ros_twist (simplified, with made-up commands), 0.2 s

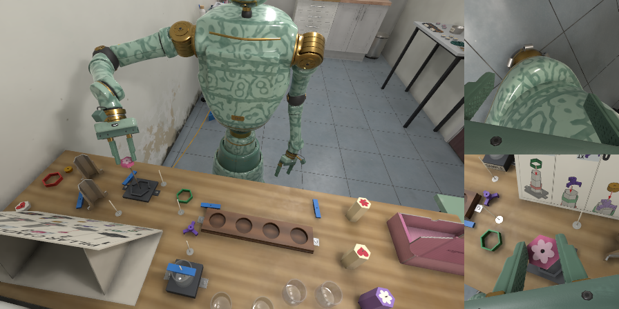R 543 -295 1015, 56 32 -77, 50 -87 0, 35. L 39 289 473, 39 -18 -90, 61 -68 40, 110. Base. Camera 931 103 1522, -68 -11 -72, -18 98 3

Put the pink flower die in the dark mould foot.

right_twist: {linear: {x: -0.003, y: -0.001, z: -0.016}, angular: {x: 0.02, y: 0.00, z: -0.02}}
right_gripper: {position: 0.025}
left_twist: {linear: {x: 0.000, y: 0.000, z: 0.000}, angular: {x: 0.00, y: 0.00, z: 0.00}}
left_gripper: {position: 0.110}
cmd_vel: {linear: {x: 0.000, y: 0.000}, angular: {z: 0.00}}
